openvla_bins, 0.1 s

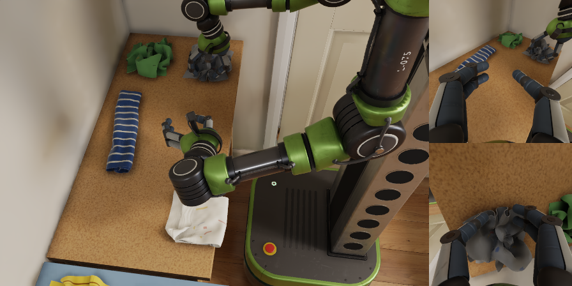R -26 -214 1249, -22 60 77, -97 -23 -10, 41, tips 0 -29 145, 12 28 147, -12 28 146. L -81 -51 1007, -44 -44 78, 88 -39 27, 40, tips 0 30 146, 12 -28 147, -12 -28 147. Base. Camera 1697, -3 -57 -82

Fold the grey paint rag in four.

128 128 128 128 128 128 64 128 128 128 128 128 128 128 128 128 128 128 128 128 128 128 82 128 128 128 128 128 128 128 128 128 128 128 128
